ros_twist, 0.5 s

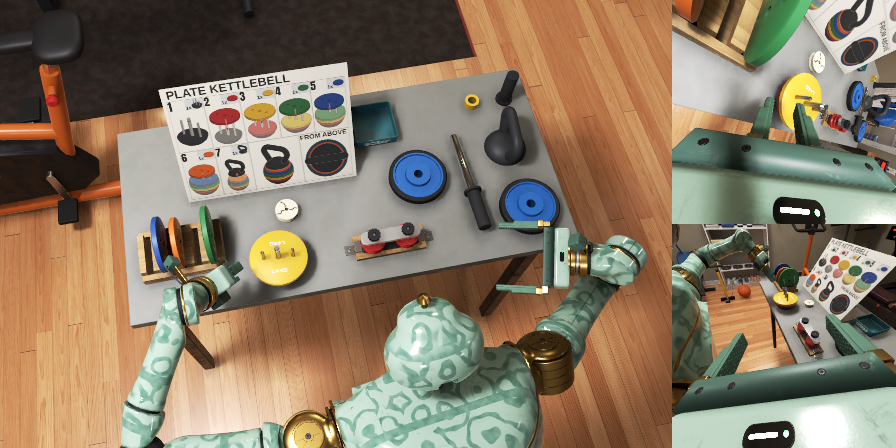R 344 -219 268, 43 85 -29, 90 -37 24, 110. L 540 301 113, 48 -47 -74, 5 -83 56, 28. Base. Camera 13 229 1462, 38 -12 -92, -31 -95 0

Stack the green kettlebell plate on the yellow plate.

right_twist: {linear: {x: 0.000, y: 0.000, z: 0.000}, angular: {x: 0.00, y: 0.00, z: 0.00}}
right_gripper: {position: 0.110}
left_twist: {linear: {x: 0.030, y: 0.040, z: 0.041}, angular: {x: 0.57, y: -0.34, z: -0.05}}
left_gripper: {position: 0.024}
cmd_vel: {linear: {x: 0.000, y: 0.000}, angular: {z: 0.000}}
